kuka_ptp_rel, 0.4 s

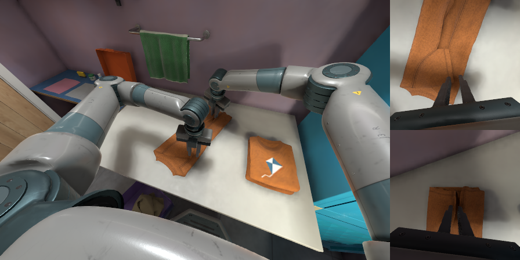R joints 95 0 -110 74 -93 67 103, 699 89 33, 24 2 -97, -44 -89 -13, 16. L joints 78 34 -88 135 79 -96 -71, 412 123 39, 2 3 -100, 13 -99 -3, 25. Torso joints 626. Base. Head 18 50. Camera 129 25 567, 61 20 -77, 31 -95 0

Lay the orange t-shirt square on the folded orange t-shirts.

R: PTP_REL {A1 1.10, A2 0.56, A3 0.62, A4 0.70, A5 0.90, A6 0.79, A7 -4.42}
R: GRIP(19.0)
L: PTP_REL {A1 1.49, A2 0.41, A3 1.93, A4 -0.28, A5 3.06, A6 0.00, A7 1.27}
L: GRIP(27.5)
